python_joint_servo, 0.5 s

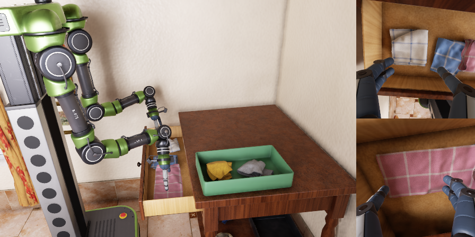R joints -25 2 87 -32 -106 -61, 434 -110 695, 4 6 -100, 13 99 6, 112, tips 0 -65 146, 12 64 147, -12 64 147. L joints 23 -5 104 42 -106 67, 443 285 762, 21 -2 -98, -8 -100 0, 90, tips 0 54 146, 12 -53 147, -12 -52 147. Torso joints 601. Base. Camera 363 -1187 1542, 12 89 -43, 99 -16 -5
right.servo_j([-0.442, 0.032, 1.512, -0.561, -1.858, -1.059])
right.gripper.move(0.112)
right.move_thumb(0.000, -0.065, 0.146)
right.move_index(0.012, 0.064, 0.147)
right.move_middle(-0.012, 0.064, 0.147)
left.servo_j([0.408, -0.087, 1.812, 0.732, -1.848, 1.165])
left.gripper.move(0.090)
left.move_thumb(0.000, 0.054, 0.146)
left.move_index(0.012, -0.053, 0.147)
left.move_middle(-0.012, -0.052, 0.147)
torso.move(0.601)
base.move(0.000, 0.000, 0.000)

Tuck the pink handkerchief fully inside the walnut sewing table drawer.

right.servo_j([-0.493, 0.059, 1.499, -0.532, -1.877, -1.008])
left.move_index(0.012, -0.052, 0.147)
left.move_middle(-0.012, -0.053, 0.147)
